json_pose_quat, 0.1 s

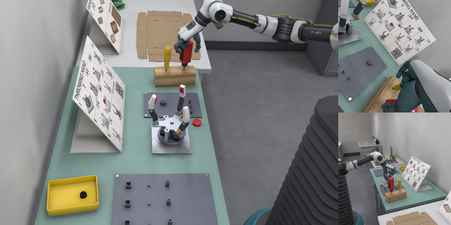R 471 -590 212, -4 -8 -100, 99 10 -5, 43, tips 15 5 123, 15 80 113, 6 44 74, -10 40 66, -21 39 60. Base. Camera 917 653 1013, -22 -72 -66, -97 25 6
{"arm": {"position": [0.471, -0.590, 0.212], "rotation": [0.012, 0.671, 0.740, -0.044], "gripper": 0.043, "thumb": [0.015, 0.005, 0.123], "index": [0.015, 0.080, 0.113], "middle": [0.006, 0.044, 0.074], "ring": [-0.010, 0.040, 0.066], "little": [-0.021, 0.039, 0.060]}, "base": [0.000, 0.000, 0.000]}

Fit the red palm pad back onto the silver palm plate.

{"arm": {"position": [0.480, -0.543, 0.177], "rotation": [0.025, 0.670, 0.739, -0.072], "gripper": 0.033, "thumb": [0.016, 0.016, 0.109], "index": [0.015, 0.079, 0.111]}, "base": [0.000, 0.000, -0.001]}
